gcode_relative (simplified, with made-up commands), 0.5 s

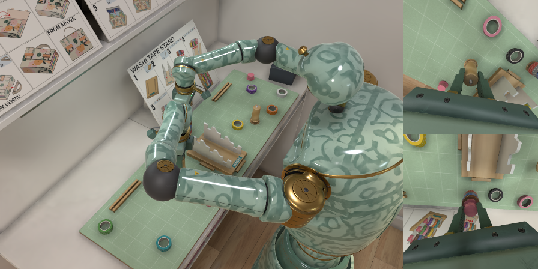R 600 -43 114, 0 1 -100, -28 96 1, 28. L 499 141 104, 0 0 -100, 35 -94 -1, 28. Base. Camera 36 753 1048, 36 -58 -73, -85 -53 0

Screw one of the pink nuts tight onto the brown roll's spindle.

T1 G91 G1 X0.4 Y1.0 Z-0.2 A-0.3 B0.4 C-59.9 S0.0
T2 G91 G1 X0.0 Y0.0 Z0.0 A0.0 B0.0 C0.0 S0.0
